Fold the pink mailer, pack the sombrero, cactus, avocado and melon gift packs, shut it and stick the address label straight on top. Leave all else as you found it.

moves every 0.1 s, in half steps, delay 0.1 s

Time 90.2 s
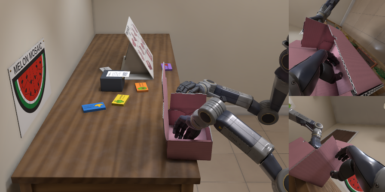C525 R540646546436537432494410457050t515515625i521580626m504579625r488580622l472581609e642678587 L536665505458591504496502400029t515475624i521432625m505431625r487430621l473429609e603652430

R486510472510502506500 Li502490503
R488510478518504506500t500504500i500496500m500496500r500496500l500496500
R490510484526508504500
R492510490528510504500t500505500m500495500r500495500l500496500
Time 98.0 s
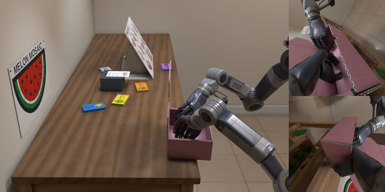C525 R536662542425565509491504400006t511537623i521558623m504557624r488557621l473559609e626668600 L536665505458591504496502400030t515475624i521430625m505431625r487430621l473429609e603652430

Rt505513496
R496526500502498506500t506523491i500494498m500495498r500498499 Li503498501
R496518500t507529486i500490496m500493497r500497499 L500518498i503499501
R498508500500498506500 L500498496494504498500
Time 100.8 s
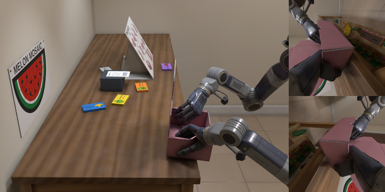C525 R536661542425565509491504400004t512539623i520558624m504557625r488557621l473557609e626667600 L532663487424565503492495400009t514466624i521443625m504441625r487444621l473441609e622663424

Lt504474489m500505497
Lt504472487i499511495m501505498
L498514500t504471486i500513494m501506498r501504499l500502500
L498500500l500503500
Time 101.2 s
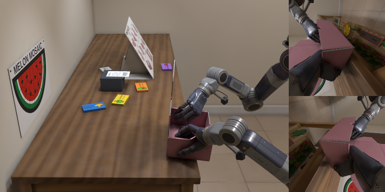C525 R536661542425565509491504400004t512538623i520558624m504557625r488557621l473557609e626667600 L531663486424565502493495400004t515463623i521445624m505444623r487444621l473442609e621663424

L498490500
hold
Lr500504498
Rt506528487 L504494502
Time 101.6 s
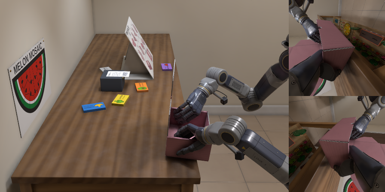C525 R536661542425565509491504400004t512539623i520558624m504557624r488556621l473557609e626667600 L531662486423564502492494400004t515463623i522445624m505444624r488444622l473444609e621663424

hold
R500498500 L502492500
R498486500 L502482500
R492478502500498500500 L498476502
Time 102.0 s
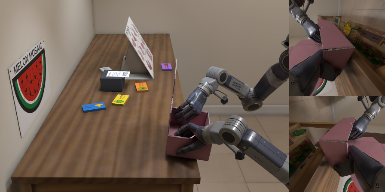C525 R536660542425565509491504400004t512539623i520558624m504557624r488556621l473557609e625667600 L531660486423563502492494400004t515463623i522445624m505444624r487444621l473444609e621663424

R478480506 L486478506502500502500
R464486510500498500500 L472484510
R450492512500496500500 L460490512502498500500
R442496514498496500500 L452494514502496500500
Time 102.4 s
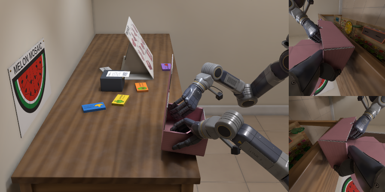C525 R528657544424565508494505400004t512539623i520558624m504557624r488556621l473557609e618662603 L524657488423563501494494400004t515463623i522445624m505444624r487445621l473444609e614659424

R440498514498496500500 L448496516502496502500
R442500514500494500500 L450498516502496502500
R446504514500494500500 L456502514502496502500
R454506510 L464506512
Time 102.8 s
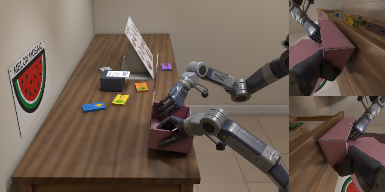C525 R515657547424565504498504400004t512539623i520558624m504557624r488556621l473557609e611656603 L513657491422563497499494400004t515463623i522445624m505444624r487444621l473444609e607654428

R468510506500498500500t505527487i500488495r500497499 L476510508502498502500
R482514504 L488514504
R494520502 L498518502
R502520500 L502516502
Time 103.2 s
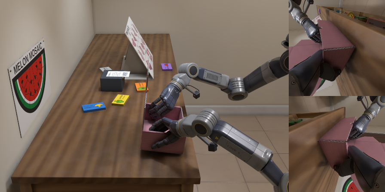C525 R510660548424565503500504400004t512539623i521558624m504557624r488557621l473557609e609655602 L509660492423563496500494400004t516463623i522445624m505444624r487445621l473444609e605654429

R502516500 L502508502
Rt503517493i500493497m501495498r500498499 Lt501482493i498508497m500504498r500502499
Rt501503499i500499500m500499500r500499500 L502500502500502504500t500497499i500501500m500501500r500501500
Rt500499500i500501500m500501500r500501500l500501500 L502500502t500501500i500499500m500499500r500499500l500499500
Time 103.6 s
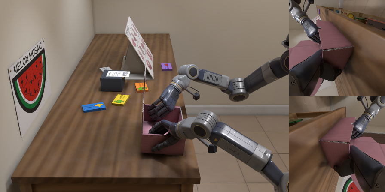C525 R510661548424565503499504400005t511538623i521558624m504558625r487557622l473557609e609655602 L509661492424565496500494400005t517464623i521444624m505444624r487445621l473444609e605654430

Rt500498500i500503500m500502500r500502500l500503500 Lt499502500i501498500m500497500r500497500l500497500
Rt500497500i500504500m500504500r500504500l500505500 Lt499502500i500496500m500496500r500495500l500495500
Rt501493500i500506501m500506500r500508500l500507500 Lt499505499i500494500m500494500r500491500l500493500
Rt502493501i500506501m500506500l500507500 Lt498506500i500494501m500494501r500492500l500492500
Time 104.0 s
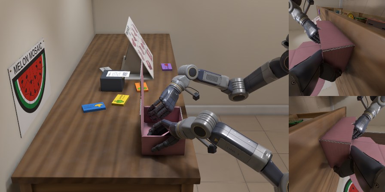C525 R510661548425566503499504400013t511534623i521563624m504562625r487562622l473562609e609655602 L509661492423563497499495400013t517468624i522440624m505440624r487440621l473439609e605655430

Rt503494501i500503501l500506500 Li499495501m500495501l500492500
Ri500500501 Lt499502501m499497501
hold
Rt501500500i500500501 Li500499500
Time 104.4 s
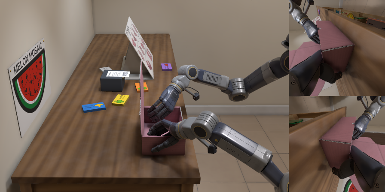C525 R510661548425566503499504400022t514528624i521565625m504566625r487566622l473568609e609655602 L509661492423563497499495400023t515473624i521435625m504435625r487434621l473432609e606655430

Rt501500500 Lm500499500
R508490500t501498501i500502500m500502501r500502500l500502500 L506486500t500501500i500498500m500498500r500498500l499499500
R520458500t501498500e496486514 L518454500
R528428502500502500500t500497500i500503499m500503500r500503500l500503500 L528424498502498500500t500503500i500496500m500496500r500496500l500497500
R534420502496510494500i500503500 L534418496504490492500t500503500l500497500e480466484
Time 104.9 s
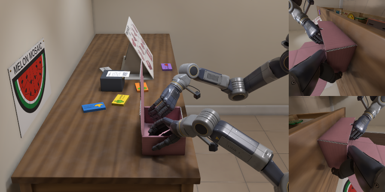C525 R512656548425566503499504400026t515527624i521567626m504567626r487568622l472570609e608653604 L511655492423563497500495400025t515473624i521433625m504433625r487432621l472431609e604652428

R534428504494518486500t500496500i500504500m500503500r500503500l500503500 L534428496508482484500t500504500i500496500m500496500r500496500l500496500e476462488
R528444506492522482500 L528446494510476480500r500498500
R522458506490526480500t500497500i500503500m500503500r500503500l500503500 L522460494510474478500t500503500i500497500m500497500r500497500l500497500
R518468506490528478500t500498500 L518470494510474476500
